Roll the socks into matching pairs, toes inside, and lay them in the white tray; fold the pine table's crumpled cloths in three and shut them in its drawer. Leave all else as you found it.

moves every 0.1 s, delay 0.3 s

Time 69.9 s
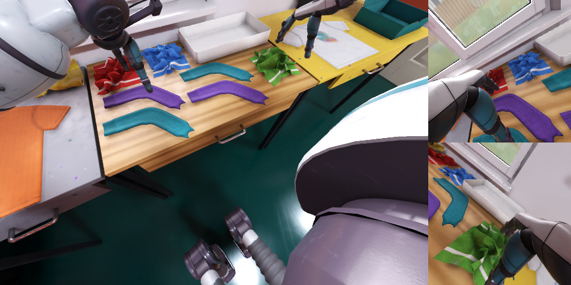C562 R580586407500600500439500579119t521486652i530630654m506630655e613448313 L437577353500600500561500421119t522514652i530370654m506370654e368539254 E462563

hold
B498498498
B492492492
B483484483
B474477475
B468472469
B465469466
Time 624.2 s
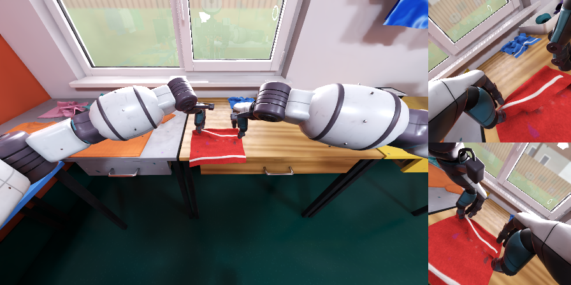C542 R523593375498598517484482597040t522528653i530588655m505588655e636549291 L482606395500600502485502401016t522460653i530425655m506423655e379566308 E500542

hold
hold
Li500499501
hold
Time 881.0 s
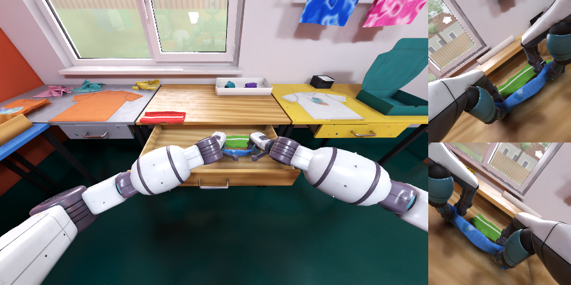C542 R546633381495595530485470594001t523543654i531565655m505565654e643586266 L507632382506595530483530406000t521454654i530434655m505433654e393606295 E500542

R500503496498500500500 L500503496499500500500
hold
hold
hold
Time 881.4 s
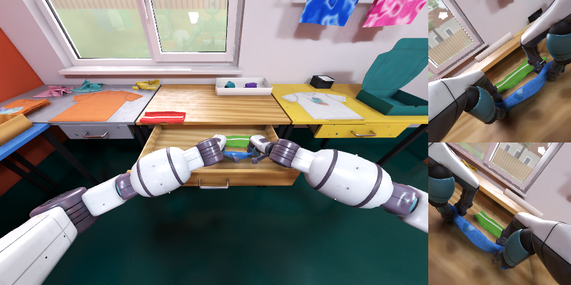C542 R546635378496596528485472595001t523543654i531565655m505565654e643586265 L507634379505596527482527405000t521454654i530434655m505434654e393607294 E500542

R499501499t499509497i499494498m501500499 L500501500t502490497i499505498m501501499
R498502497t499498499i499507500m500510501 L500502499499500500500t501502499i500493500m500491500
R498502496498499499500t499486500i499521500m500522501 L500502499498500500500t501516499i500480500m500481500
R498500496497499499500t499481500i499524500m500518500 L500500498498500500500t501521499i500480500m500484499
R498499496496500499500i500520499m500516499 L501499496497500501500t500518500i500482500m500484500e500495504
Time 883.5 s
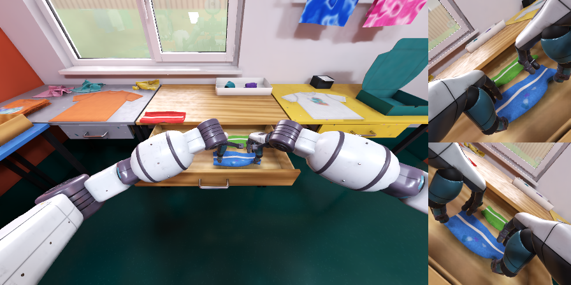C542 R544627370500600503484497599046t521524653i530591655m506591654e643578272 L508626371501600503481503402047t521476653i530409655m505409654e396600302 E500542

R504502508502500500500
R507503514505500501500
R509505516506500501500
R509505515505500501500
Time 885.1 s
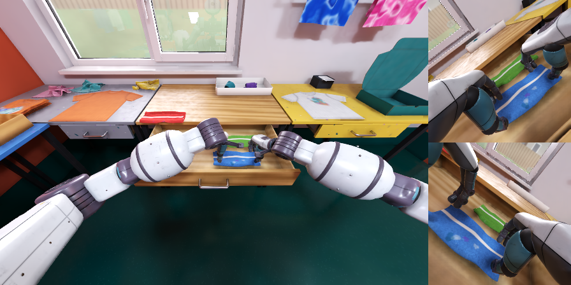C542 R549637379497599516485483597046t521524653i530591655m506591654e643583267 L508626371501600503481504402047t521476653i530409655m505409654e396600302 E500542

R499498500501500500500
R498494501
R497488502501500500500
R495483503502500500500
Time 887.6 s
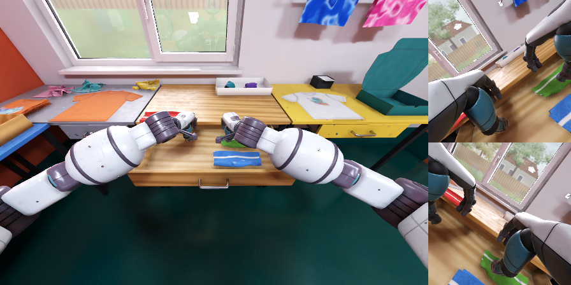C542 R506606389492590543486456589050t521523653i530593655m506593654e618592291 L467605389507592540483540410050t521477653i530407655m505407654e362589282 E500542

R448494510505500501500e455507522 L451493509506500499500e473485471
R449495510505500501500e455506519 L452495510506500499500e477486473
R451498511504500501500e456506517 L452498511506500499500e479487474
R452499513504500501500e456504515 L453498513506500499500
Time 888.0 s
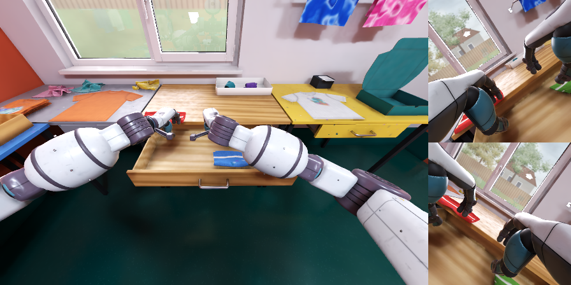C542 R488603393492587548486451586050t521523653i530593655m506593654e604594299 L449602393509588547484548414050t521477653i530407655m505407654e352585273 E500542

R453502514505500501500e457504513 L454501514505500499500
R454503516505500501500e457504511 L455503516505500499500
R456505518505500501500e457503509 L455505518504500499500
R459506518504499501500e460501507 L458506518504500499500
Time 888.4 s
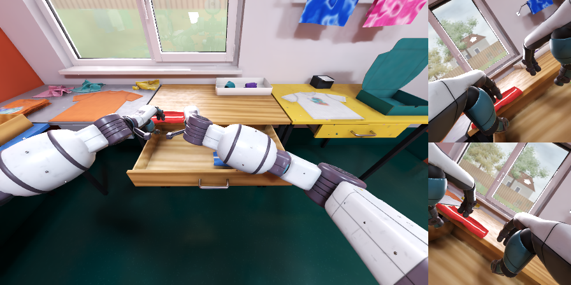C542 R464602399491584554487445583050t521523653i530593655m506593654e581597309 L427601400510583554485555418050t521477653i530407655m505407654e342577261 E500542

R464506517504499501500e464500505 L463506517
R472505514503500501500e472500504 L471505513502500500500
R480505511502500501500 L480503510502500500500
R490503506 L490503505
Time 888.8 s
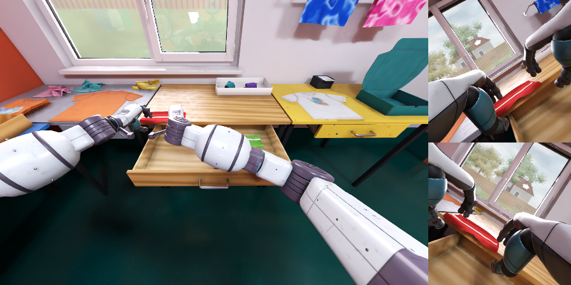C542 R449603406490581558487441580050t521523653i530593655m506593654e567597312 L412603406512580558485559421050t521477653i530407655m505407654e339575257 E500542

R497501502501500500500
hold
L501499499
hold
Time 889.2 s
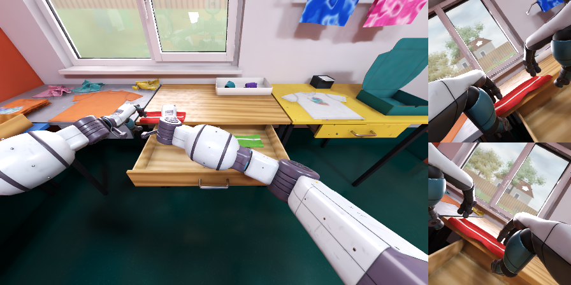C542 R441605410490579560488439578050t521523653i530593655m506593654e558597313 L404604410512579560485561422050t521477653i530407655m505407654e338574256 E500542

hold
R501503502501500500500 L500503502501500500500
R501506504 L500506504502500500500
R500510507502500501500 L500511507503500500500
R500512510503500501500 L499513510503500499500
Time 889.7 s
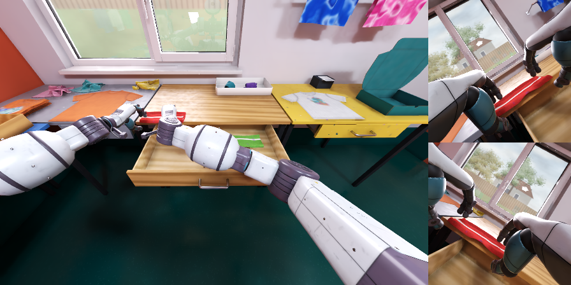C542 R441605410490579560488439578050t521523653i530593655m506593654e558597313 L404604410512579560485561422050t521477653i530407655m505407654e338574256 E500542

R500514512504500500500 L500514512503500499500
R500512513504500500500 L500512514503500500500
R500511514e497500500 L500510515503499500500
R501508515501500501500e497497502 L500508515
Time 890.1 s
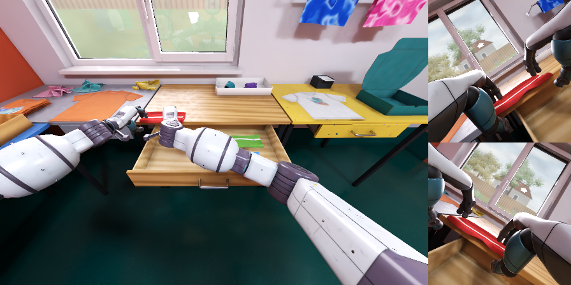C542 R442609413490577563488436576050t521523653i530593655m506593654e557600312 L405608414513577563486564425050t521477653i530407655m505407654e342581257 E500542

R501505518 L500506517
R501505519 L499503519
R500504515 L500503515
R500504510 L500505510
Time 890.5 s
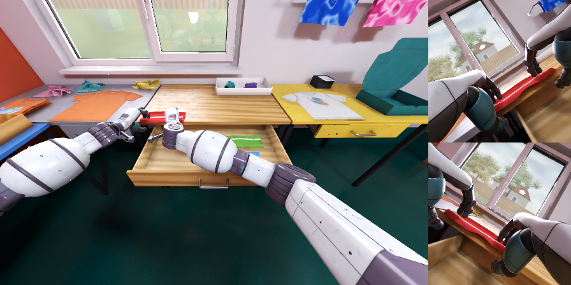C542 R442613419489575565488434574050t521523653i530593655m506593654e555599312 L405612420512575565486566426050t521477653i530407655m505407654e346586262 E500542

R500503504 L499504504
R500504501 L500505501
R500504499 L500505500
R500504500 L500504500
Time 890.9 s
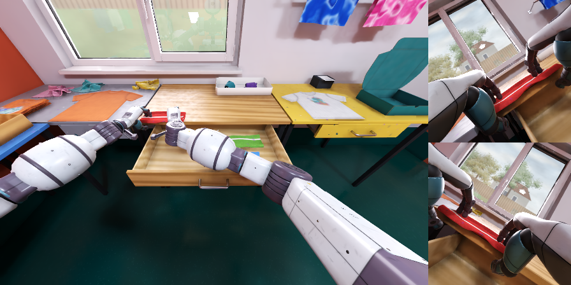C542 R442615425489575565488434574050t521523653i530593655m506593654e553599312 L405613426512575565486566426050t521477653i530407655m505407654e349587265 E500542

L500502500
hold
hold
Ri500499500m500498500
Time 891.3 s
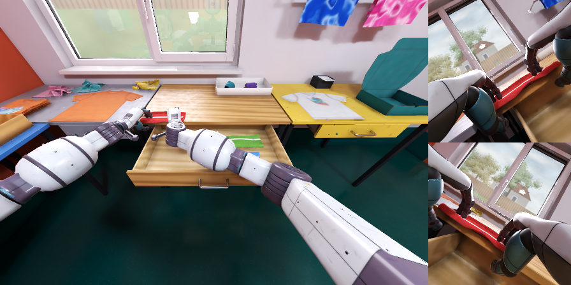C542 R442616425489574566489433574050t521523653i530594655m506594654e553599312 L404615426512575565486566426050t521477653i530407655m505407654e349588265 E500542

hold
L500502500
R500503500 L500503500
Rm501498500 L500503501
L500503501
Ri500498500
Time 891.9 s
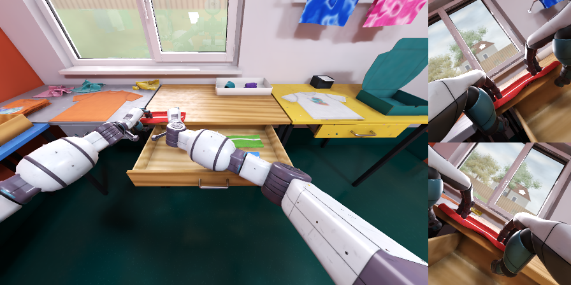C542 R442616425489574566488433573050t521523653i530594655m506594654e553599312 L405616426512575565486567427051t521477653i530406655m505406654e349588265 E500542

Rm500497500
Li500501499m501501500
L500503500
R499502501m500497500
Li499501500
Rm500497500
R500503500
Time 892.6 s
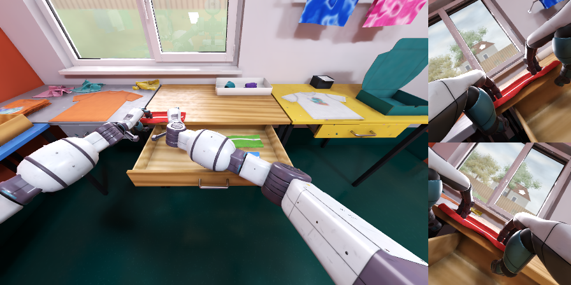C542 R442615425489574566489433573050t521523653i530593655m506593655e553599312 L404616426512574566486567427051t521478653i530407654m506406654e349589265 E500542

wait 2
Rm500497499
Lm500502500
Li501501500
hold
Lm499502500
R500502499 L500503500
R500502498i500500499 L500503499
R500503497 L500503497
R499503497 L500503496i500501501m500503500
R499502496 L499503496i500502501
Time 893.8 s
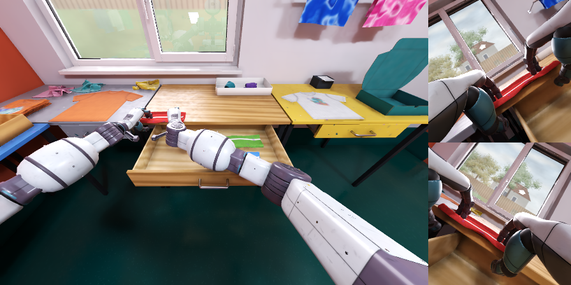C542 R442615425489574566489433573049t521523653i530593655m506593655e553599312 L405616426512574566486567427051t521478653i530407654m505406655e349589265 E500542

R500502495i500500501 L499503496m501504500
R500503495 L500502495
R500503495 L500503495m501505499
R500502495 L500503495i499502499
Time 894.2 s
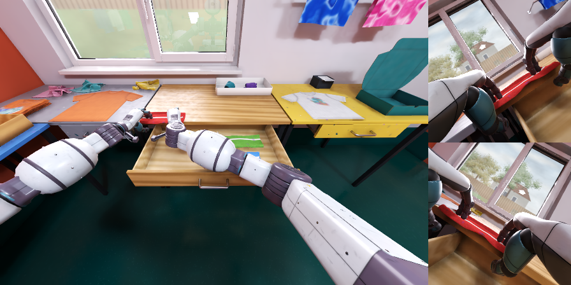C542 R442615424489574566488433573049t521523653i530593654m506593655e553600312 L405616424512574566486567427052t521478653i530406655m505405655e349589264 E500542

R500502496 L500503496
R500502497 L500503497
R500503498 L500503498
Lm500504498
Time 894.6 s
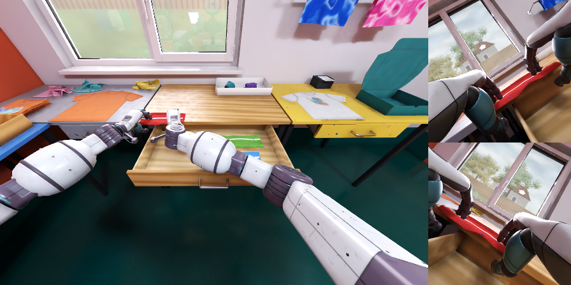C542 R442615421489574566489433574050t521523653i530593655m506594655e554601311 L405616422512574566486567427050t521478653i530407655m506407655e348589262 E500542

hold
R500502500m500496499
Li501501499
hold
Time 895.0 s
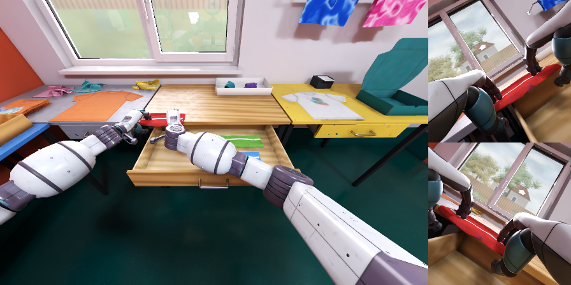C542 R442615421489574566489433573050t521523653i530593655m506594655e554602311 L405616421512574566486567427050t521478653i529407655m506407654e348590261 E500542

Ri500500499 Lm500503500
hold
Li500500501
hold
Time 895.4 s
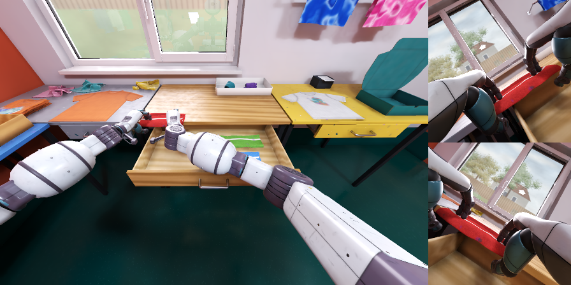C542 R442615421489574566489433574050t521523653i530593655m506593654e554602311 L405616421512574566486567427050t521478653i530408654m506407654e348589261 E500542

Ri500500501
Lm500502500
R500502501t500496500i500503500m500500499 Lt500503500i500497500m500499500
R500501503i500504500m500501499 L499501502t500504500i500495500m499497500
R499500505500499499500t500496500m500502500 L499499504i500494500
R499499506 L500498506i500497500m500497500
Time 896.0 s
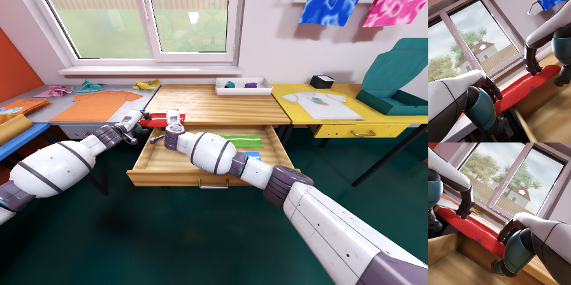C542 R442615421489574566489433574051t521522653i530594655m506594654e554602311 L405616421512574566486567427051t521478653i530407655m506407654e347589261 E500542

R500498506m500502501 L500498506500501500500
R500499507m500502500 L500499506i500501500
R500500507m500502500 L500499507
R499501508 L501500509
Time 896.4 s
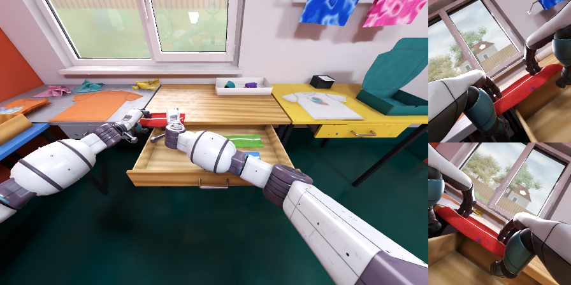C542 R442615423489574566487433573057t521519653i530597655m506596654e554600311 L405615423512575565486567427058t521481653i530402655m506403654e348588263 E500542

R500500508 L500501508
hold
hold
hold
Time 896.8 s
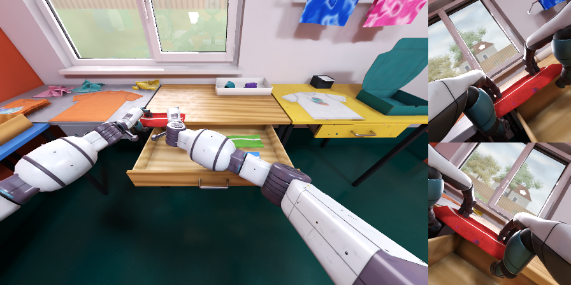C542 R441615426489575566487433574058t521519653i530597655m506597654e552599312 L405615426513575565486567427058t521481653i530402655m506403654e349588266 E500542

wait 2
R500500499t500503500i500497500m500498500 Lt500497500i500503500m500503500
R500499498t500505500i500495500m500496500 L500498499t500495500i500505500m500505500
R501498498t500505500i500495500m500496500 L499497498i500505500
R501497498t500505500i500495500m500496500 L499497498t500496500i500505500m500505500
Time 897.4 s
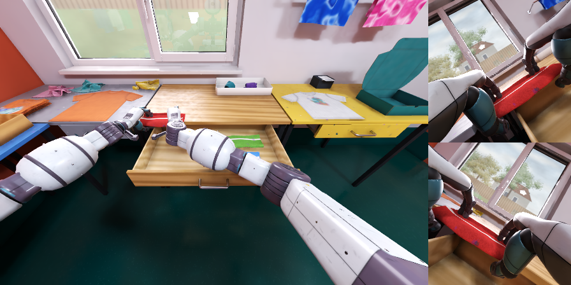C542 R442615426489575566487433573058t521519653i530597655m506597654e552599312 L405615426513575565486567427058t521481653i530403655m506403654e349588266 E500542

Rt500504500i500495500m500496500 L500498498t500496500i500506500m500505500
R500498498t500504500i500495500m500496500e502497502 L500499498t500496500i500506500m500505500
R500498498t500504500i500495500m500496500 L500498498t500496500i500506500m500505500
R500497498t500504500i500495500m500496500 L500498498t500496500i500506500m500505500
